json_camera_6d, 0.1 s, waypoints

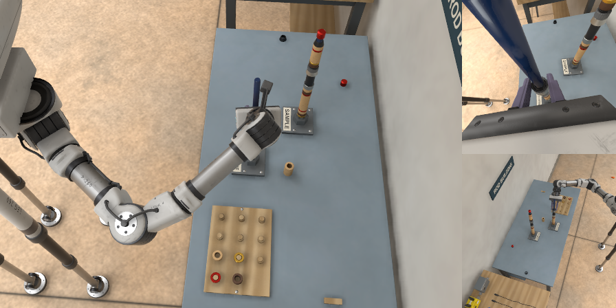R 66 -122 1187, -3 -31 95, 100 -5 1, 32. Base. Camera 1267, 0 -49 -87
{"arm": {"position": [0.066, -0.122, 1.187], "rotation": [-0.045, -0.951, -0.307, 0.999, -0.051, 0.011], "gripper": 0.032}, "base": [0.000, 0.000, 0.000]}

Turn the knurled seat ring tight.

{"arm": {"position": [0.066, -0.117, 1.196], "rotation": [0.079, -0.948, -0.309, 0.992, 0.105, -0.067], "gripper": 0.022}, "base": [0.000, 0.000, 0.000]}
